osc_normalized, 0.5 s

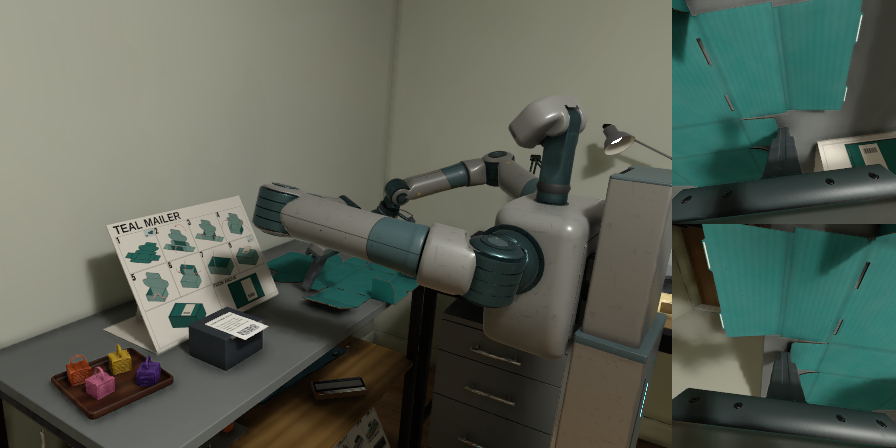R 721 -289 804, 42 4 -91, -14 99 -2, 0. L 669 58 803, 41 7 -91, -15 99 1, 0. Camera -251 1096 1369, 60 -75 -27, -77 -63 5

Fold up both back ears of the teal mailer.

[-0.005, 0.025, 0.119, 0.000, 0.000, 0.000, 1.00, 0.005, -0.030, 0.115, 0.009, -0.008, 0.007, 1.00]
